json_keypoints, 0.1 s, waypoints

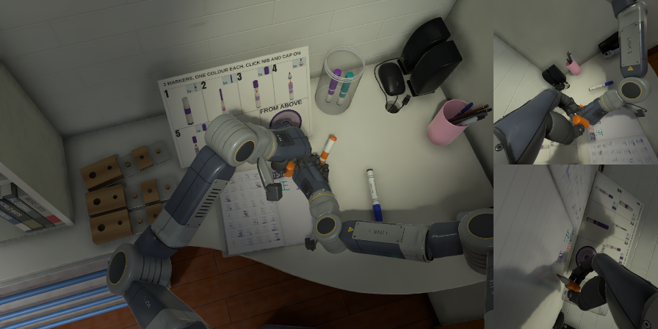R 599 11 42, 76 -44 -48, 50 87 0, 13, tips 14 32 124, 24 60 125, 6 61 125, -10 43 56, -22 42 51. L 507 102 237, 1 -3 -100, -50 86 -3, 10, tips 15 -34 124, 25 -59 126, 6 -58 125, -10 -43 56, -22 -41 51. Base. Camera 127 176 1132, 39 1 -92, 6 -100 1
{"right": {"points": [508.0, 63.2, 99.7, 590.7, -3.8, 41.8, 607.2, 24.8, 41.7], "thumb": [14.1, 32.1, 124.2], "index": [23.6, 59.7, 125.4], "middle": [6.5, 60.6, 125.4], "ring": [-10.4, 43.1, 56.1], "little": [-22.0, 41.8, 51.0]}, "left": {"points": [505.4, 105.9, 357.0, 499.1, 114.9, 236.5, 514.3, 88.7, 237.6], "thumb": [15.2, -33.5, 124.5], "index": [24.9, -59.1, 125.5], "middle": [6.5, -58.5, 125.0], "ring": [-9.7, -43.2, 56.2], "little": [-21.8, -41.4, 50.9]}, "base": [0.0, 0.0, 0.000]}

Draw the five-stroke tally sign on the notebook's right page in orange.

{"right": {"points": [511.3, 50.0, 100.9, 596.8, -11.1, 42.1, 607.2, 7.0, 42.0], "thumb": [16.0, 47.3, 120.0], "index": [22.3, 51.1, 122.6], "middle": [5.8, 52.3, 121.8], "ring": [-10.7, 42.6, 55.8], "little": [-21.5, 41.6, 51.1]}, "left": {"points": [505.4, 104.6, 356.8, 501.7, 109.2, 236.6, 511.7, 91.9, 237.3], "thumb": [18.3, -49.4, 119.5], "index": [21.8, -46.8, 121.0], "middle": [6.4, -54.8, 123.4], "ring": [-10.7, -42.9, 56.3], "little": [-21.5, -41.5, 52.0]}, "base": [0.2, -0.2, 0.000]}
